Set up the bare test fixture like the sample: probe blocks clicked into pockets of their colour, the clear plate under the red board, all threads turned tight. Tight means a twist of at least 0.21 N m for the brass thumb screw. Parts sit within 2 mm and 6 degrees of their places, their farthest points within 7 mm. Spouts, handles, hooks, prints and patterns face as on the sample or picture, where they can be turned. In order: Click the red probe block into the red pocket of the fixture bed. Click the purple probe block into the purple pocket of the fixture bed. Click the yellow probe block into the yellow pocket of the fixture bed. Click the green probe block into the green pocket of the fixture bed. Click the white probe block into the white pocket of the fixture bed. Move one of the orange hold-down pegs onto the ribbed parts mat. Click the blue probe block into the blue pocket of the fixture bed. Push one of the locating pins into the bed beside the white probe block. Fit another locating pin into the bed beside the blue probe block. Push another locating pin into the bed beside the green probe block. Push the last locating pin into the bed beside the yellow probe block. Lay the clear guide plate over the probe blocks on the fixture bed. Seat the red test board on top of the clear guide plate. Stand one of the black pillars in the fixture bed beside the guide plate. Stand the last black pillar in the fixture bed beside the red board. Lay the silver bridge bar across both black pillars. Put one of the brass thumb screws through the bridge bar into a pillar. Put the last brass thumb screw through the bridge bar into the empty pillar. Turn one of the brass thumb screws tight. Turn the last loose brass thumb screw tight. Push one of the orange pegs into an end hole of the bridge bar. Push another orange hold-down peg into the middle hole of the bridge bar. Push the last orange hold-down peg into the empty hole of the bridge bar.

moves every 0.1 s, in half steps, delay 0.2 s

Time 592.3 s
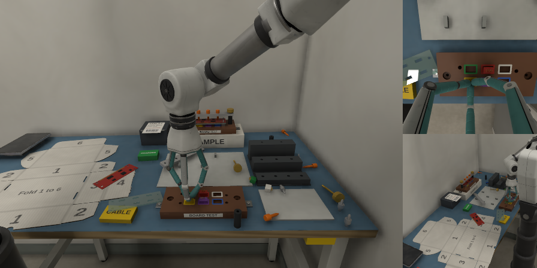C524 R489598371500600500585500447000t500496698i508505698m495505698e545474325

R503488495t500498501i497499500m502496500
R503476495t500491502i504503501m495501501
R499468496t500485501i510507501m488506500
R495468497t500486500i511507501m488507500
R495478497t500492500
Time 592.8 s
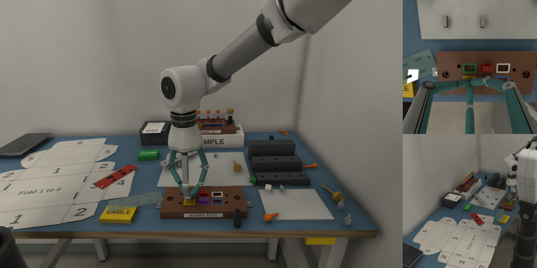C524 R490597371500600500585500447006t500490699i508505699m493504699e545474323

Rt500498500
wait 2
R498498499
R500498500t500499500i501500500m499501500
R511498507499494498500
R529496519499488496500
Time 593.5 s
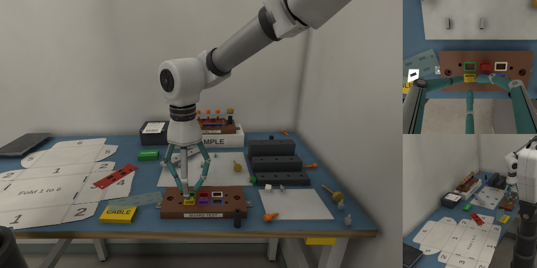C524 R489594371500600500585500447029t500479699i518510699m482510699e545473321

R555494536499478496500
R578492552498472494500
R601492564496466493500
R611490571496464493500
R619492575496462493500
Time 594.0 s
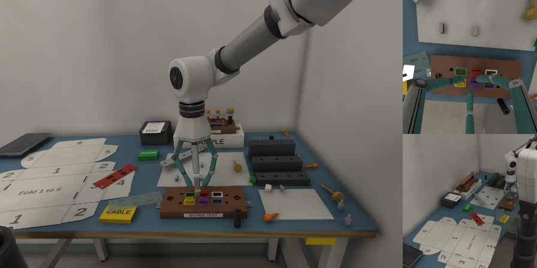C524 R497593376502600499590498456030t500478699i519510699m481511699e545472320

R619494575496462493500
R614500572496462493500
R606506568496464493500
R585508554496470495500e496500541
R562508540496476495500e496498535
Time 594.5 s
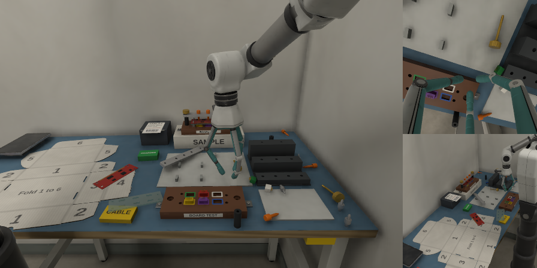C524 R521592390507600496598493481031t500478699i519510699m481511699e545472323

R536504523499484496500e498498520
hold
hold
hold
hold
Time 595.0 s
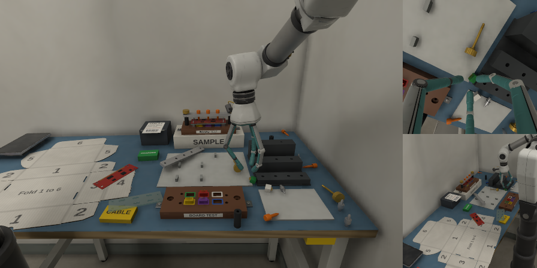C524 R535594399510599495599490497031t500478699i519510699m481511699e544472329

R497508497
R499520496
R499534496500502500500
R499542498
R499542498
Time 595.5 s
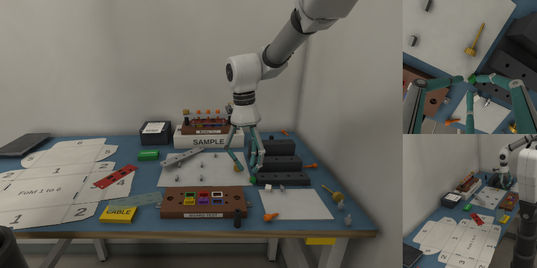C524 R535596399510599496599490497031t500478699i519510699m481511699e544473330

R501538498
R499528498
R499518496
R498508499
hold
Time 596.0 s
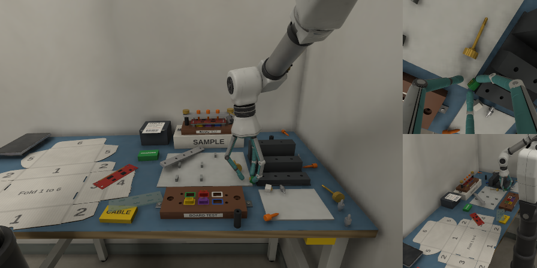C524 R535604398510599495599490497031t500478699i519510699m481511699e543475334

hold
Rt500502500i497499500m502499500
Rt500504500i496498500m504497500
Ri496498500
Rt500504500i499500500m499500500
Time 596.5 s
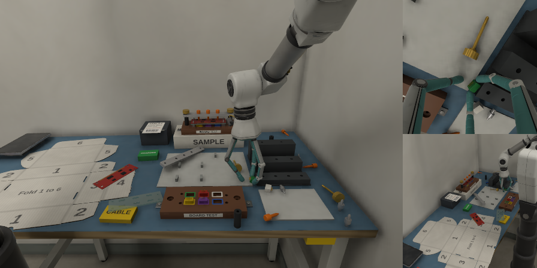C524 R535605398510599496599490497030t500479699i518510699m482511699e543476335

Rt500504501m499501500
Rt500499500i498499499m502500499
Rt500502499i493496498m508496498
Rt500506497i488493496m513493496
Rt500509497i485492495m515492495
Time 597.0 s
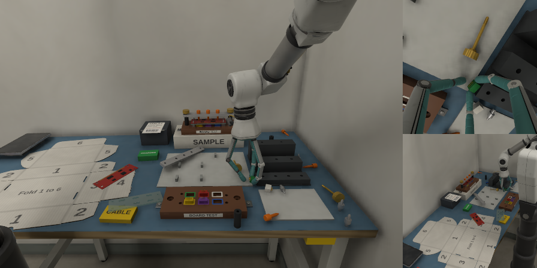C524 R535605399510599496599490497024t500484699i516509700m482510700e543476335

hold
hold
hold
R495496497
R495488497501500502500
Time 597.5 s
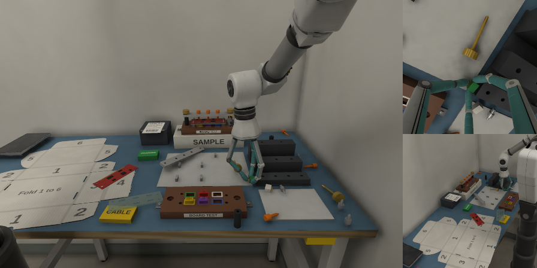C524 R535605398510599496599490497015t500490697i515505699m484506699e543476335

R493478496502500506500i486496495
R489462491504500513500
R483452484507500523500i486497495
R474446476508500533500i486498496
R467448472510500541500
